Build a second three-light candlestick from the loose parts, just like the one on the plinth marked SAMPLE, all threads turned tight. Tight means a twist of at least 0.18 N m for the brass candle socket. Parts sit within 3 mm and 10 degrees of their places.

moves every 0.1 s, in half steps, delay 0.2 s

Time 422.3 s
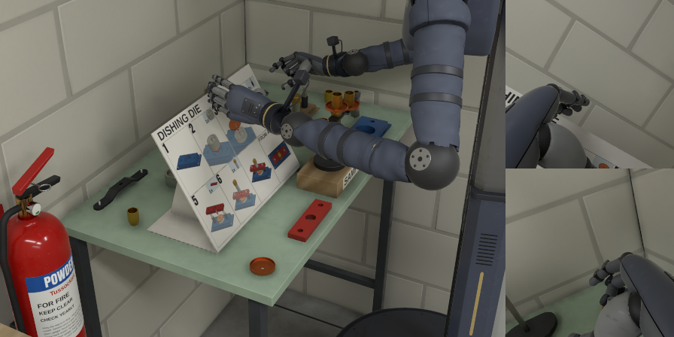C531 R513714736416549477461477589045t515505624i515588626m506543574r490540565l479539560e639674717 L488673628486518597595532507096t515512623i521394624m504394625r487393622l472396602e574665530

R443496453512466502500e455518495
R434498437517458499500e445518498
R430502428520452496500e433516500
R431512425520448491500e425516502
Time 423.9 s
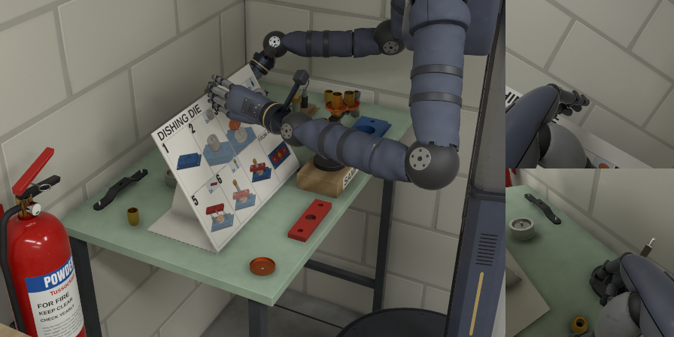C531 R484728704500590457400499498046t515505624i515588626m506544574r490540566l479539560e587678716 L488673629486518597595532507096t515512623i521394624m504394625r487393622l472396602e574665530

R501500502500500500500
hold
R500502500t500503500i500497500
R502510499t500505500i500496500l500500499
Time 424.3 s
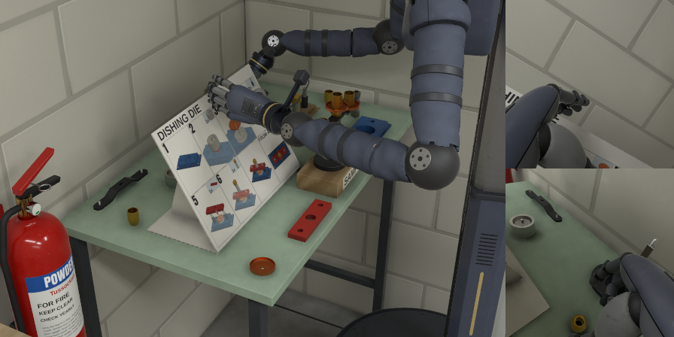C531 R484728704501591458400500498046t515505624i515588626m506544574r490540566l479539560e586678716 L488673629486518597595532507096t515512623i521394624m504394625r487393622l472396602e574665530

R502520499t500504500i500498500
R502524499t500503500i500498500
R502524499t500508500i500493500m500500498r500500498l501500499
R502524499t500504500i500495500m500500501r499500500l501500501
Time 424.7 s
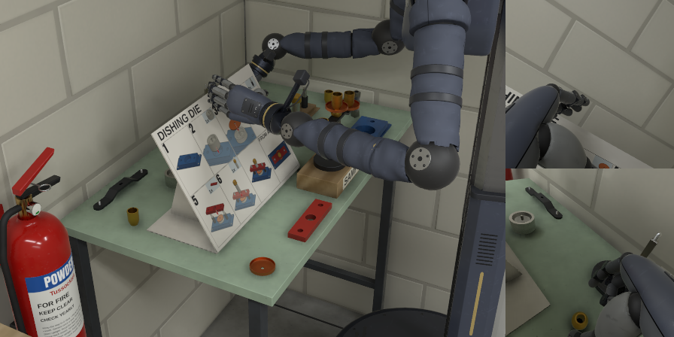C531 R484731704501591458400500498040t515509624i515585626m506544574r490540566l478539559e586678716 L488673629486518597595532507096t515512623i521394624m504394625r487393622l472396602e574665530

R502524499t500504500m499500500l501500500
R502524499i500498500m500500501r500500501l500500501
R502526499t500502500i500496500
R502524499t500507500i500491499m501500498r500500498l500500498
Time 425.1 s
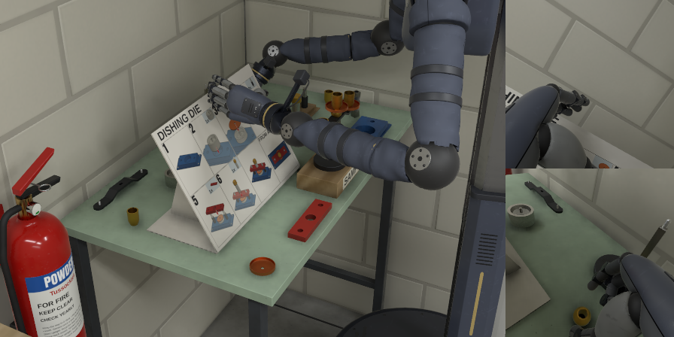C531 R485736704501591458400500498032t515514624i515580626m506543574r490540566l479539559e585678715 L488673629486518597595532507096t515512623i521394624m504394625r487393622l472396602e574665530

R502524499t499500500i500499500m500500501r500499500l500499500
R500526500t500506499i500494499m500500499r500500499l500500499
R500524500t499500500i500502500m500500501r500500501l500500501e491496504
R501514502i500501500
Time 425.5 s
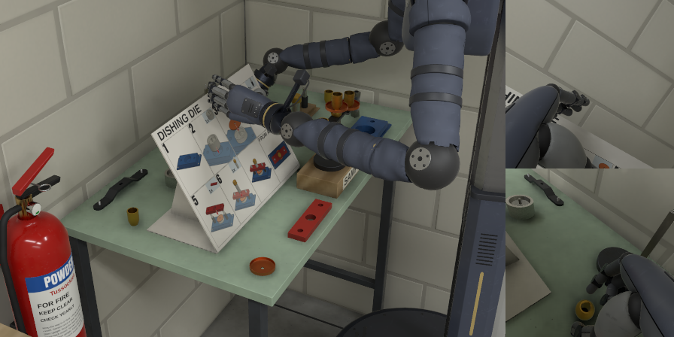C531 R485742704501591458400500498026t515518624i515575625m506543574r490540565l479539559e584678714 L488673629486518597595532507096t515512623i521394624m504394625r487393622l472396602e574665530

Rt500498501
R500500500
Rt501504500i500497500
Rt500513500i500489500
Rt500512500i500489500
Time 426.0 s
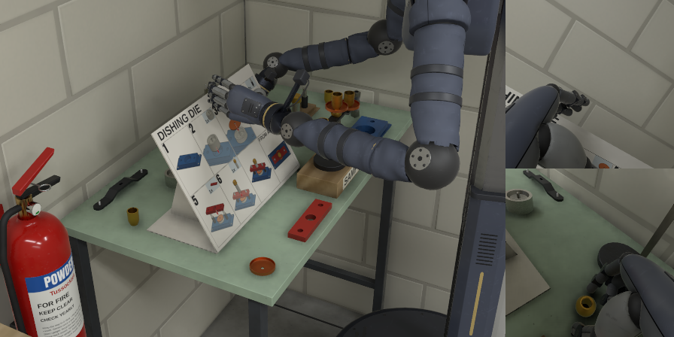C531 R485744704501591458400500498026t515518625i515575625m506543574r490540566l478539559e583677715 L488673629486518597595532507096t515512623i521394624m504394625r487393622l472396602e574665530

Rt500502500i500498500
Rt501505498i501494498m500500499r500500499l501500499
Rt501511497i502489497m500500497r500500497l501500497
Rt501515496i502486496
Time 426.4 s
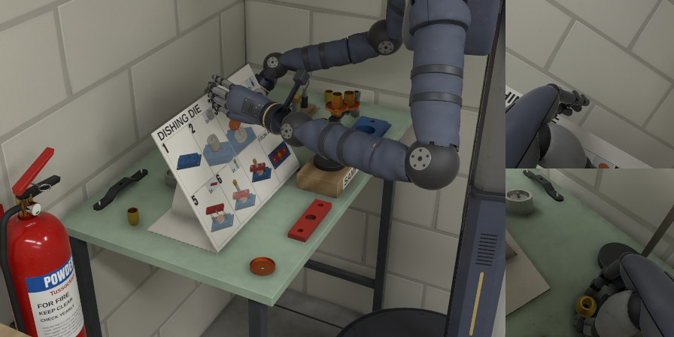C531 R485744704501591458400500498012t515528625i515567626m506543574r490540566l478539559e583677715 L488673629486518597595532507096t515512623i521394624m504394625r487393622l472396602e574665530

Rm500500497r500500497l501500497
Rm500500497r500500497l501501498
Rm500500497l501501498
Rm500500497r500500497l500500498
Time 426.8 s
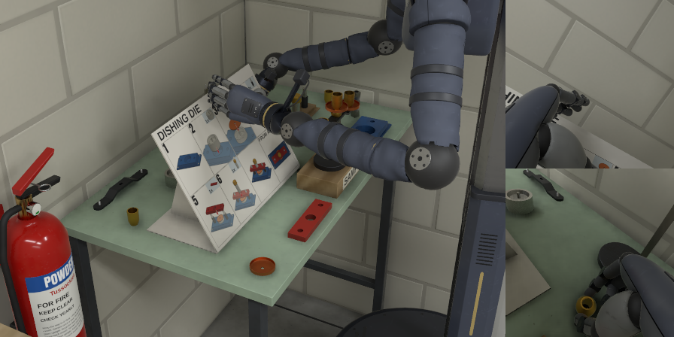C531 R485744704501591458400500498010t515529624i516565625m507544571r490540563l479539556e583677715 L488673629486518597595532507096t515512623i521394624m504394625r487393622l472396602e574665530

R500496500
R500476500500502500500m500500497r500501497l500500498
R499452503500506500500t501508498i500492498m500500497l500501498
R496434510500516500500t501505499i500496499m500500497
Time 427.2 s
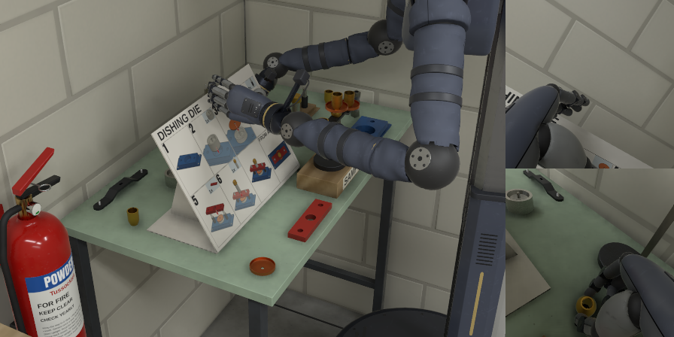C531 R485744704501591458400500498010t515529624i516565625m507544567r490540560l479540554e583677715 L488673629486518597595532507096t515512623i521394624m504394625r487393622l472396602e574665530

R492428517500526500500m500501498r500501499l500501499
R488432518500534500500i501494499m500501500r499502500l500501500
R487440516499536498500t501507498i501492498m500501500r499502499
R485446515499536498500t500509498i501491498l500501500e507506486
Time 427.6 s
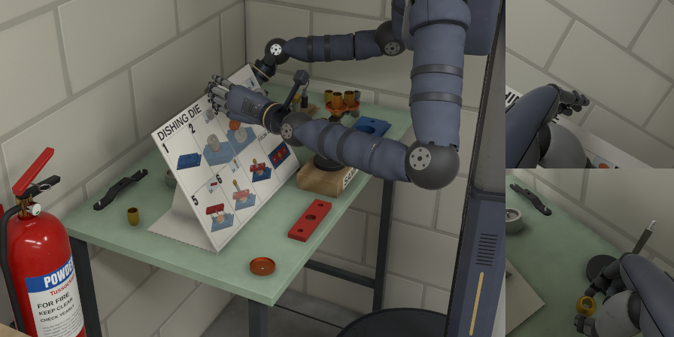C531 R484731706496591458400500509011t515529624i515566625m507544564r490541557l479541552e588678716 L488673629486518597595532507096t515512623i521394624m504394625r487393622l472396602e574665530

R485450515500536500500t500510497i501490497m500500499l500500499e502504495
R483452516500536500500t501512497i502488497l500500499e497500499
R480454515500536500500t501513497i502487497r500500499e490498498
R476458515500536500500e482496494
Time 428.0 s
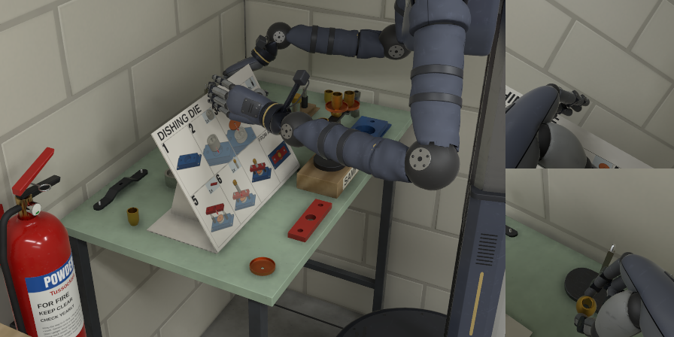C531 R480719709485591461407500536011t515529624i515566625m507545564r490543557l478542552e590680713 L488673629486518597595532507096t515512623i521394624m504394625r487393622l472396602e574665530

R473464514500536500500t501508498i501491498e476496495
R470466515500536500500t501504499i501495499e470494495
R467466514500536500500m500500501r500500501l501500501e463490494
R462468514500536500500e456486495
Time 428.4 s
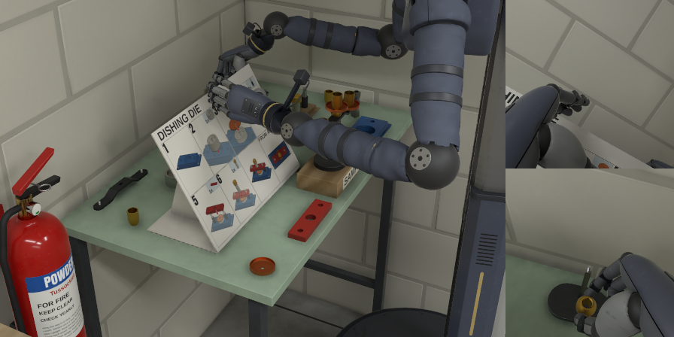C531 R475710713475591466420500560010t515529624i515566625m507545563r490543556l478542551e587679712 L488673629486518597595532507096t515512623i521394624m504394625r487393622l472396602e574665530

R460472513500534500500e451482497
R463476511500530500500e455482502
R471480508500524500500e461482506
R483488505502514499500e476488506
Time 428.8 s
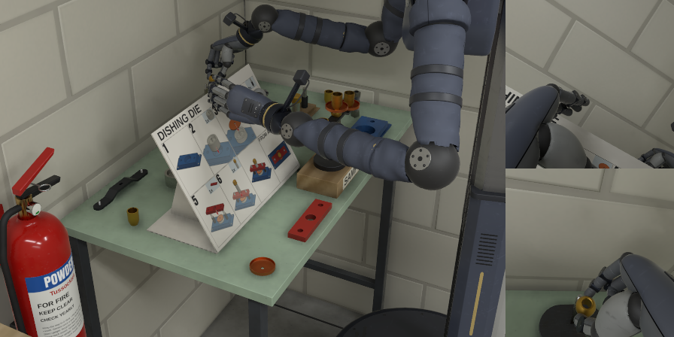C531 R467704716467590473438500579011t515529624i516566625m507545564r490543557l478542552e578676711 L488673629486518597595532507096t515512623i521394624m504394625r487393622l472396602e574665530

hold
hold
R502500499
hold
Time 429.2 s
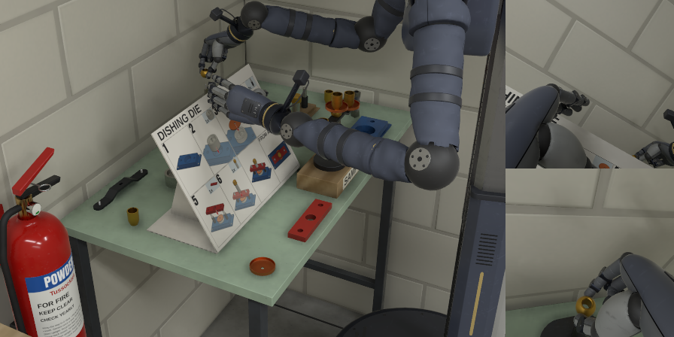C531 R462701718464591478448500585011t515529624i516566625m507545564r490543557l478542552e572674712 L488673629486518597595532507096t515512623i521394624m504394625r487393622l472396602e574665530

R499504498
R499510498e500498504
R500512500502500499500e501498508
R501510502e499498509
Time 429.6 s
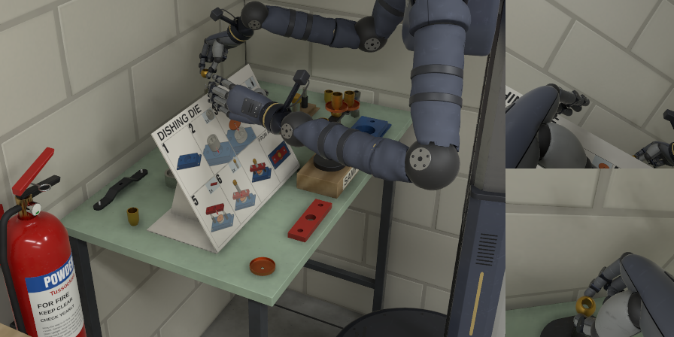C531 R462701718464591478448500585011t515529624i516566625m507545564r490543557l478542552e572674712 L488673629486518597595532507096t515512623i521394624m504394625r487393622l472396602e574665530

R501510502e501498506
R500512500e501498506
R500512500502500499500e501498506
R500510500e499498507
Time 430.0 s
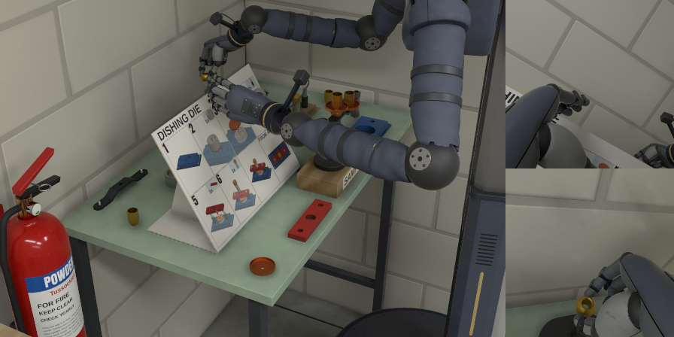C531 R462704718465591479448499585011t515529624i516566625m507545564r490543557l478542552e573674714 L488673629486518597595532507096t515512623i521394624m504394625r487393622l472396602e574665530

R499510498e501498506
R502510499e501498506
R503510501e501498506
R501512502e501498506
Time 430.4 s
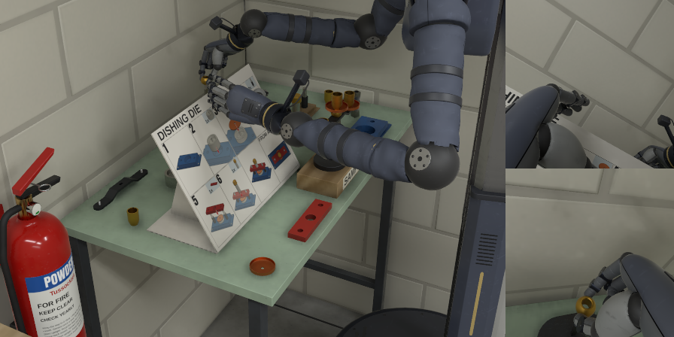C531 R462707717465591480447499585011t515529624i516566625m507545564r490543557l478542552e573673715 L488673629486518597595532507096t515512623i521394624m504394625r487393622l472396602e574665530

R500512500e499498507
R500510500e498498505
R500510500e500498504
R500510500e500500504
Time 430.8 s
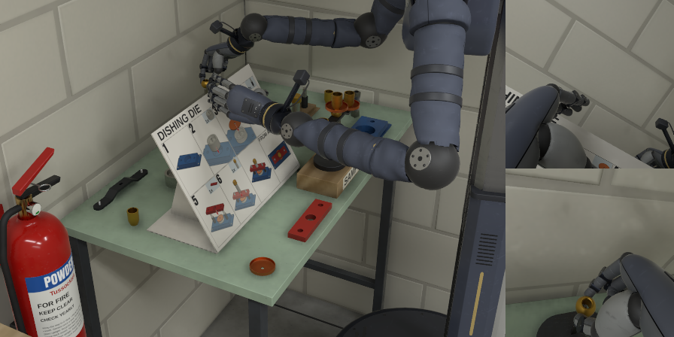C531 R462709718465591480448499585011t515529624i516566625m507545564r490543557l478542552e573673716 L488673629486518597595532507096t515512623i521394624m504394625r487393622l472396602e574665530

R500510500e501500502
R500510500
R502512499
R502510499
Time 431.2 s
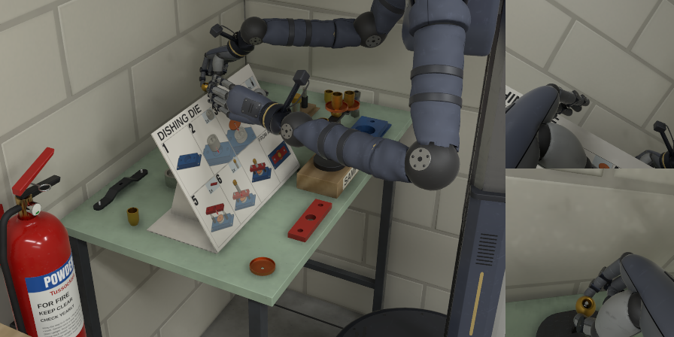C531 R462712718465591480448499585011t516529624i516566625m507545564r490543557l478542552e573673717 L488673629486518597595532507096t515512623i521394624m504394625r487393622l472396602e574665530

hold
R500500500
hold
hold
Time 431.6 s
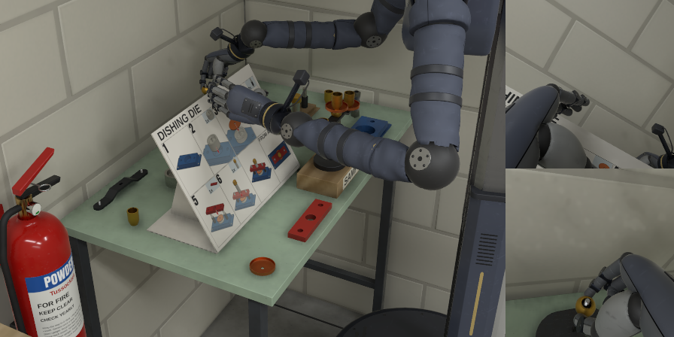C531 R462713717465591480448499585011t516529624i516566625m507545564r490543557l478542552e573673717 L488673629486518597595532507096t515512623i521394624m504394625r487393622l472396602e574665530

R500516500
R500534500
R500542500
R500540500
R500540500
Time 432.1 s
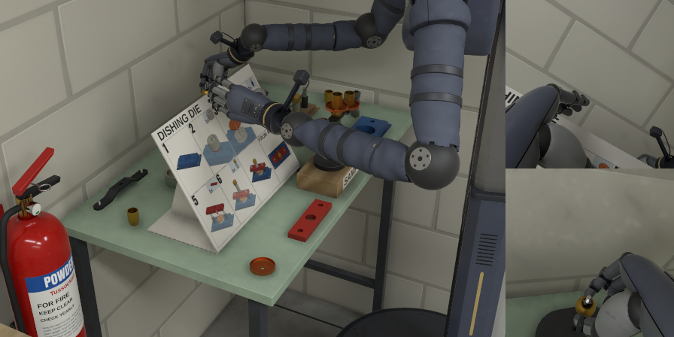C531 R462717718465591480447499585011t516529624i516566625m507545564r490543557l478542552e573673716 L488673629486518597595532507096t515512623i521394624m504394625r487393622l472396602e574665530

R502542499
R502542499
R500540500
R500540500
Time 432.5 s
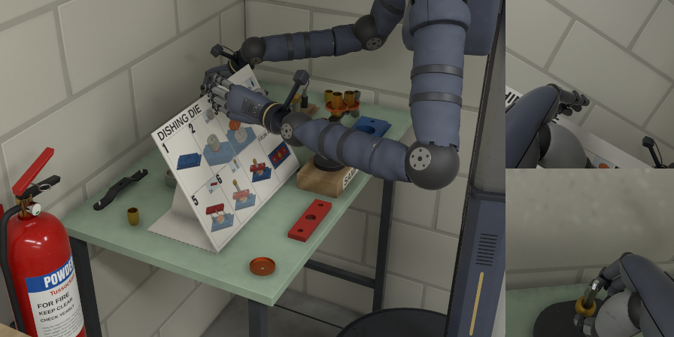C531 R462726718465591480447499585011t516529624i516566625m507545564r490543557l478542552e573673714 L488673629486518597595532507096t515512623i521394624m504394625r487393622l472396602e574665530

R500540500
R500534500
R500528500t500506498i500494498m500500501r500500501
R501522502t500505499
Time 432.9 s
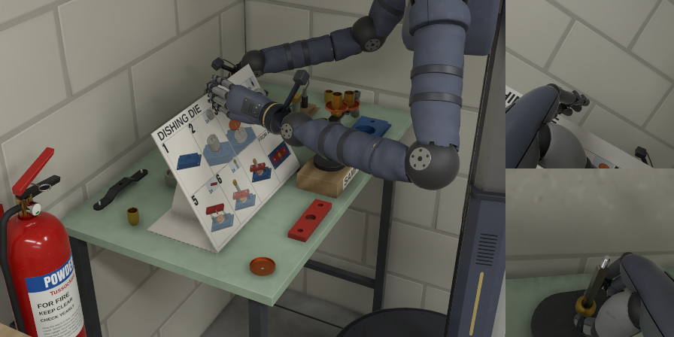C531 R462735717465591480447499585011t516529624i516566625m507545564r490543557l478542552e571673711 L488673629486518597595532507096t515512623i521394624m504394625r487393622l472396602e574665530

R501518502
R500510500i501495499
hold
hold
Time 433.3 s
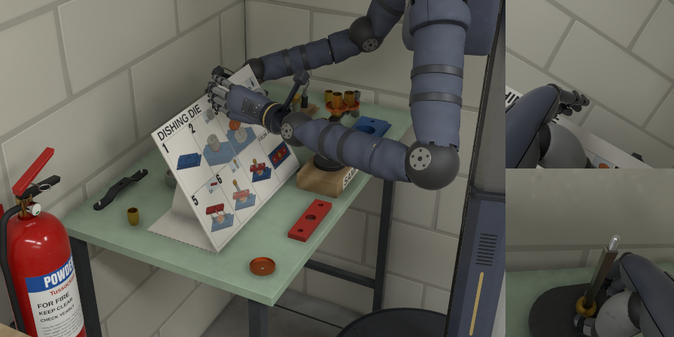C531 R462740718465591480447499585012t515528624i515565625m507544565r490543558l478542552e569673709 L488673629486518597595532507096t515512623i521394624m504394625r487393622l472396602e574665530

Rt500504499i500496499
Rt500501500i500499500
Rt500499500i500501500
Rt500497500i500502500
Rt500498500
hold
Rt500497500i500503500
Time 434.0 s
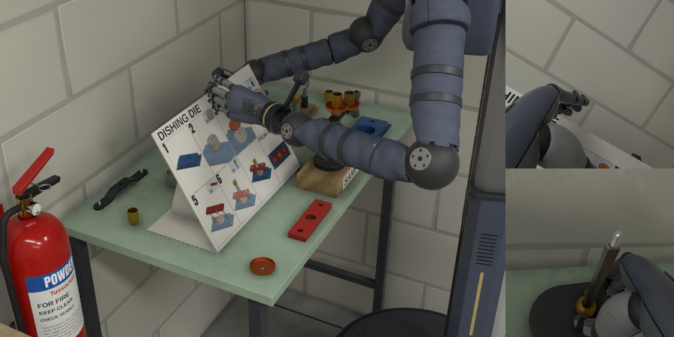C531 R462741718465591480448499585014t515527624i515568625m507545565r490543558l478542552e569673709 L488673629486518597595532507096t515512623i521394624m504394625r487393622l472396602e574665530

Rt500496500i500502500
Rt500496500i500501500
Rt500497500
Rt500495500i500501500m500500501r500499501l500499501
R503492503t499495500i500502500m500499505r500500503l500498503e505500511
R509480505m500500506r500498506l500499503e513504516
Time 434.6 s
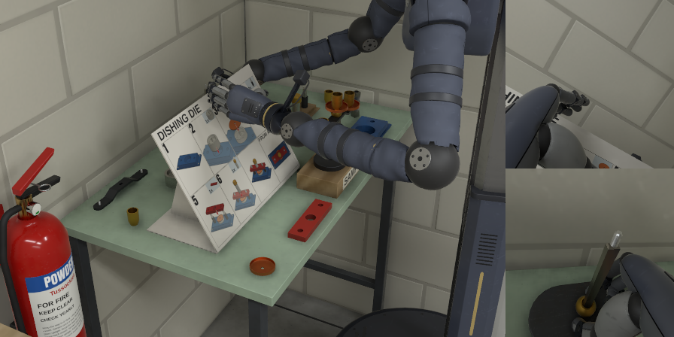C531 R462741718465591480448499585019t516523624i515570625m507545565r490543558l478541552e569673709 L488673629486518597595532507096t515512623i521394624m504394625r487393622l472396602e574665530

R514462507t499500500i500502500m500500506l501498503e525508522
R518444512t500502500m500500504l501498503
R519424514m500499503r500500502l501499503
R519410514r500500502
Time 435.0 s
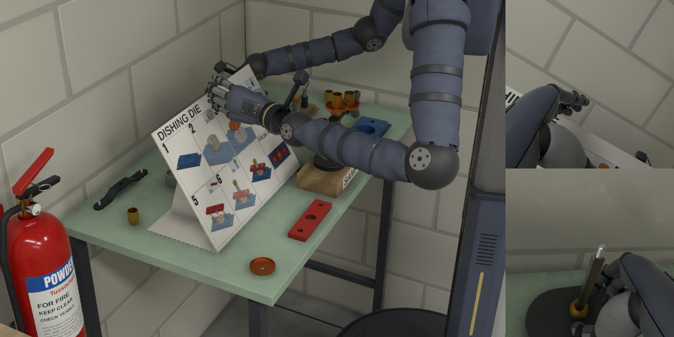C531 R464735719465591480448499585024t515519624i515572625m507544572r490540564l479539556e572674712 L488673629486518597595532507096t515512623i521394624m504394625r487393622l472396602e574665530

R518404516499502498500
R516404522499504498500l500500501e512492534
R514404527500506500500e503488533
R511406532500508500500l500501501e499488529
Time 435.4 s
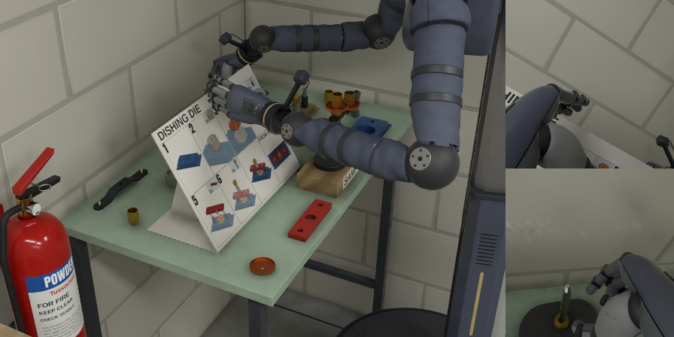C531 R468716722465591480449499586022t515520624i515573625m507543574r490540566l479539558e579675719 L488673629486518597595532507096t515512623i521394624m504394625r487393622l472396602e574665529

R514412542500510500500e497486528
R516418548500508500500e498484531
R516434543500508500500
R513452531499510498500
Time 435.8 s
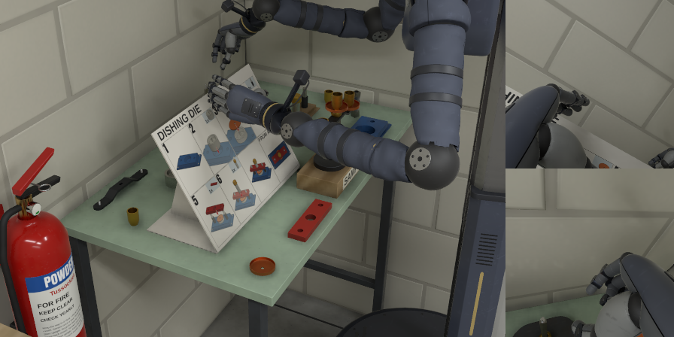C531 R471696730463591483454499589022t515520624i515573625m507543574r490540566l479539559e579672725 L488673629486518597595532507096t515512623i521394624m504394625r487393622l472396602e574665529

R507474517
R502490506
hold
hold
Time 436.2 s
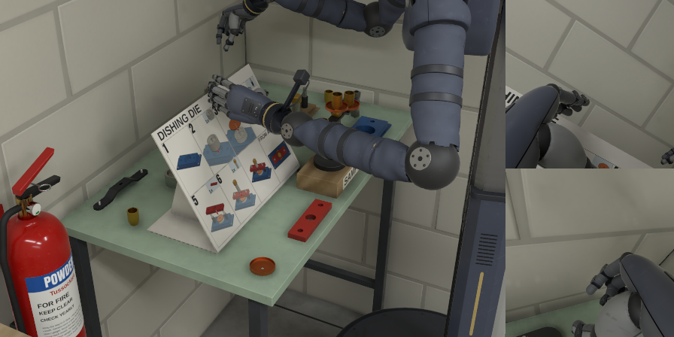C531 R474688736463592484459499591022t515520624i515573625m507543574r490540566l479539559e579670729 L488673629486518597595532507096t515512623i521394624m504394625r487393622l472396602e574665530

hold
B500500507
B500500520
R498500496 B500500536
L500500496 B500500549
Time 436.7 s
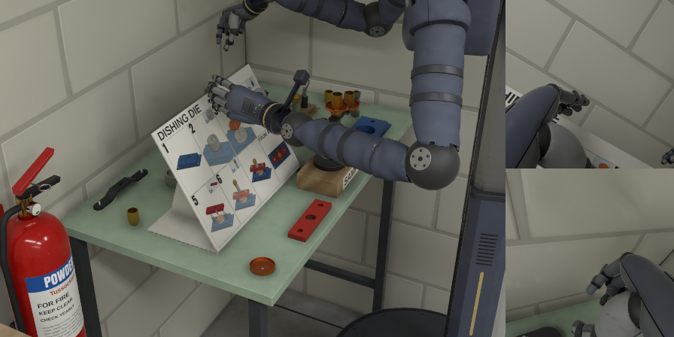C531 R473688735463592484458499591022t515520624i515573625m507543574r490540566l479539559e578670729 L488673628486518597595532508096t515512623i521394624m504394625r487393622l472396602e575665529

R498498494 B500500559
R499498496 L501500496 B500500567
B500500572
B500500574
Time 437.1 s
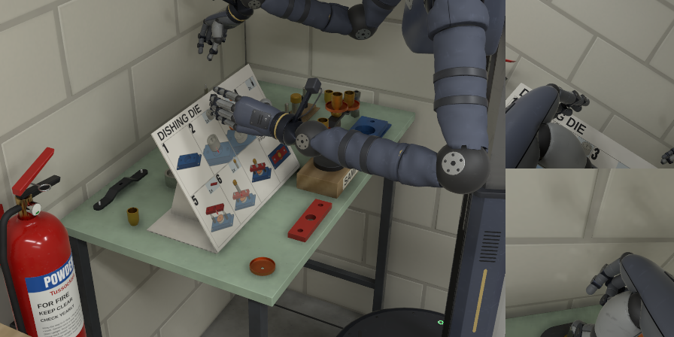C531 R460688715466592479446499584022t515520624i515573625m507543574r490540566l479539559e565670723 L490673611473518594593532521096t515512623i521394624m504394625r487393622l472396602e589665525

B500500572
B500500567
B500500559
B500500549
